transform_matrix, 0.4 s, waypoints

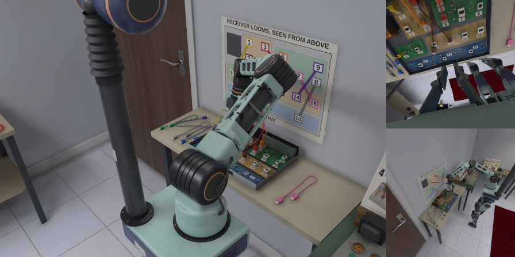R 486 328 156, -21 1 -98, -1 -100 -1, 22. Base. Camera -393 -520 991, 52 65 -55, 75 -66 -6
matrix: 0.977 -0.008 -0.212 0.486 -0.006 -1.000 0.014 0.328 -0.212 -0.012 -0.977 0.156; gripper: 0.022
base: 0.000 0.000 0.000

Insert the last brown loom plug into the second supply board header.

matrix: 0.862 -0.344 -0.372 0.527 -0.199 -0.905 0.376 0.377 -0.466 -0.250 -0.849 0.117; gripper: 0.029
